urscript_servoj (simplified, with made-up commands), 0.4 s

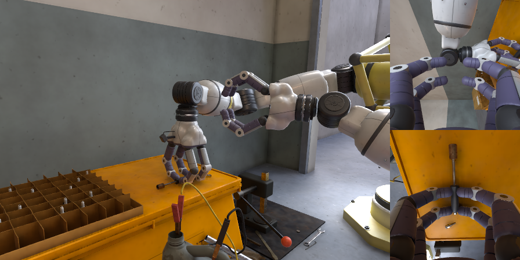R joints 93 33 -62 66 68 -98 107, 977 -423 291, 3 1 -100, 17 -98 0, 9, tips 30 -18 209, 29 17 209, -29 19 209, -29 -19 210. L joints 78 7 -61 95 -161 27 -149, 891 -308 598, 55 -84 2, 5 1 -100, 40, tips 29 33 211, 29 -33 211, -29 -33 211, -29 33 211. Torso joints 75. Camera 1464 440 675, -51 -84 -18, -85 52 1
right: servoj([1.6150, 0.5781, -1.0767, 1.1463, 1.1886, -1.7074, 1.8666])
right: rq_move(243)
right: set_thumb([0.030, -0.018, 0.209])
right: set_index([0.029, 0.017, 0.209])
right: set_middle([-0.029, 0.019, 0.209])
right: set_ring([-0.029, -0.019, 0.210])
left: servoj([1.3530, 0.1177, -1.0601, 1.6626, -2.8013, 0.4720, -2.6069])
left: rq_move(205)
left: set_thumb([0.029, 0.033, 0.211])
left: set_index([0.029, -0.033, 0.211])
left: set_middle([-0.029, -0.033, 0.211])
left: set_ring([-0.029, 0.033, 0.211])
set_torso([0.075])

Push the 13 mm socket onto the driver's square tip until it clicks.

right: servoj([1.6100, 0.5834, -1.0752, 1.1575, 1.1853, -1.6992, 1.8715])
right: rq_move(199)
right: set_thumb([0.030, -0.035, 0.209])
right: set_index([0.029, 0.035, 0.209])
right: set_middle([-0.029, 0.039, 0.210])
right: set_ring([-0.029, -0.038, 0.210])
left: servoj([1.3531, 0.1182, -1.0607, 1.6624, -2.8005, 0.4716, -2.6070])
left: rq_move(204)
left: set_thumb([0.029, 0.033, 0.210])
left: set_middle([-0.029, -0.032, 0.211])
